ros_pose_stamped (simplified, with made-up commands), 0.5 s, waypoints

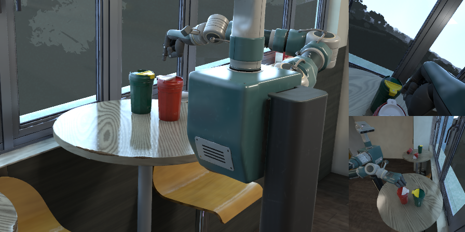R 637 -317 1264, 49 14 -86, 87 -5 48, 0, tips 21 44 80, 18 46 124, 6 44 75, -10 40 66, -23 39 60. Camera -730 986 1655, 68 -67 -30, -70 -72 3
pose: {position: {x: 0.6372, y: -0.3170, z: 1.2644}, orientation: {x: 0.688, y: 0.677, z: 0.228, w: 0.126}}
gripper: {position: 0.0000}
thumb: {thumb_x: 0.0207, thumb_y: 0.0439, thumb_z: 0.0804}
index: {index_x: 0.0176, index_y: 0.0457, index_z: 0.1238}
middle: {middle_x: 0.0060, middle_y: 0.0437, middle_z: 0.0745}
ring: {ring_x: -0.0098, ring_y: 0.0404, ring_z: 0.0662}
little: {little_x: -0.0226, little_y: 0.0389, little_z: 0.0601}

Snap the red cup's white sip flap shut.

pose: {position: {x: 0.6071, y: -0.3269, z: 1.2935}, orientation: {x: 0.688, y: 0.677, z: 0.228, w: 0.126}}
thumb: {thumb_x: 0.0215, thumb_y: 0.0441, thumb_z: 0.0811}
index: {index_x: 0.0177, index_y: 0.0472, index_z: 0.1245}
ring: {ring_x: -0.0098, ring_y: 0.0404, ring_z: 0.0661}
little: {little_x: -0.0225, little_y: 0.0388, little_z: 0.0606}
